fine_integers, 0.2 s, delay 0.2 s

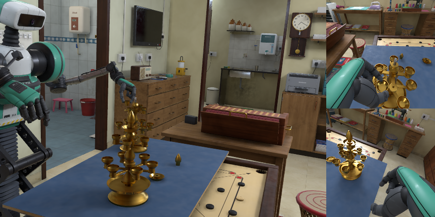R 457 -301 334, 0 37 -93, 100 0 0, 28, tips 15 17 124, 15 77 126, 6 43 74, -10 40 66, -21 39 59. L 369 458 276, 20 -54 -82, -94 -35 0, 14, tips 15 -26 124, 15 -65 125, 7 -45 63, -10 -43 56, -22 -42 51. Base. Camera 1142 -1053 581, -35 92 -20, 93 36 6
45705,-30054,33403,-20178,-20150,-3871,2827,1503,1696,12424,1459,7711,12552,646,4335,7372,-962,4002,6633,-2087,3947,5948,36938,45835,27648,22212,-15447,7068,1390,1486,-2617,12398,1515,-6549,12510,669,-4465,6295,-1036,-4320,5559,-2184,-4166,5075,0,0,0

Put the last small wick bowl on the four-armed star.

45705,-30056,33409,-20175,-20147,-3869,2815,1509,1697,12425,1460,7712,12550,647,4360,7344,-964,4003,6633,-2146,3957,5892,37899,43785,27498,22314,-15496,6862,0,1589,-3981,12046,1718,-5179,12129,667,-4416,6362,-1014,-4267,5562,-2124,-4119,5160,0,-1,-1
